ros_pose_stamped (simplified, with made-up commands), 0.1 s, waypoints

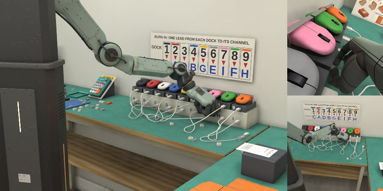R 413 -621 30, 28 -13 -95, -48 -88 -2, 0, tips 23 42 128, 26 70 130, 8 54 76, -13 52 67. Base. Camera -1298 -672 552, 95 20 -24, 21 -98 0
pose: {position: {x: 0.4128, y: -0.6210, z: 0.0296}, orientation: {x: 0.957, y: -0.245, z: 0.151, w: 0.027}}
gripper: {position: 0.0005}
thumb: {thumb_x: 0.0227, thumb_y: 0.0422, thumb_z: 0.1283}
index: {index_x: 0.0257, index_y: 0.0698, index_z: 0.1304}
middle: {middle_x: 0.0079, middle_y: 0.0539, middle_z: 0.0762}
ring: {ring_x: -0.0135, ring_y: 0.0520, ring_z: 0.0671}
base: {forward: 0.0000, left: 0.0000, turn_left: 0.000}

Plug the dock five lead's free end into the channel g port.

pose: {position: {x: 0.4193, y: -0.6237, z: 0.0295}, orientation: {x: 0.958, y: -0.241, z: 0.153, w: 0.030}}
gripper: {position: 0.0000}
thumb: {thumb_x: 0.0268, thumb_y: 0.0605, thumb_z: 0.1181}
index: {index_x: 0.0278, index_y: 0.0522, index_z: 0.1196}
middle: {middle_x: 0.0079, middle_y: 0.0533, middle_z: 0.0768}
ring: {ring_x: -0.0135, ring_y: 0.0520, ring_z: 0.0670}
base: {forward: 0.0003, left: 0.0000, turn_left: 0.001}
